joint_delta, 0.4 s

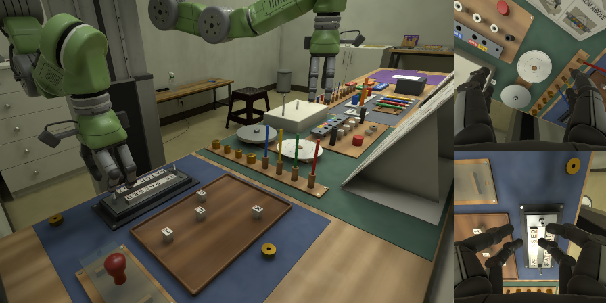R joints -5 -35 49 96 125 142 -56, 362 -169 889, 1 1 -100, -99 -10 -1, 46, tips 18 -31 131, 18 31 130, -18 20 147, -18 -21 147. L joints 23 -15 80 48 118 150 -140, 465 364 996, 0 0 -100, 57 -82 0, 126, tips 18 74 147, 18 -74 147, -18 -74 147, -18 74 147. Torso joints 774. Base. Camera 842 -270 1172, -69 57 -45, 65 76 -3

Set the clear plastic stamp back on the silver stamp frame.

R502501511492491512489503t500497503i500503503m500505501r500496501 B500500500
